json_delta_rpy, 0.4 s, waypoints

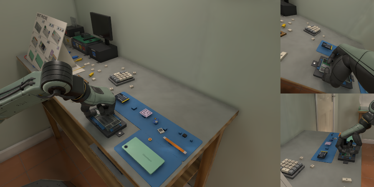R 374 -225 16, 3 23 -97, 95 -31 -4, 6, tips 22 38 129, 24 74 130, 8 53 86, -14 48 78. Camera 40 -660 461, 67 48 -56, 58 -82 -2

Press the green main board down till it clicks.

{"arm": {"position": {"x": 8.4, "y": -1.5, "z": 8.0}, "rotation": {"roll": -2.5, "pitch": 0.1, "yaw": 0.0}, "grip": 0.10, "thumb": {"thumb_x": 0.0, "thumb_y": -5.1, "thumb_z": 0.0}, "index": {"index_x": -0.9, "index_y": 5.6, "index_z": 0.0}, "middle": {"middle_x": 0.0, "middle_y": 0.0, "middle_z": 3.0}, "ring": {"ring_x": 0.0, "ring_y": 0.2, "ring_z": 0.6}}}
